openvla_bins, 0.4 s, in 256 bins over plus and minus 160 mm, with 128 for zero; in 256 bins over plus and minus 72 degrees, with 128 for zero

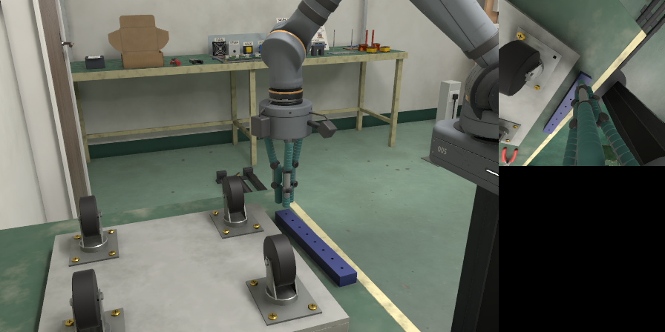R 72 65 885, 2 93 36, -11 -35 93, 11. Base. Camera 1215, -2 -93 -36

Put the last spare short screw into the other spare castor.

82 121 122 124 130 134 0 128 128 128
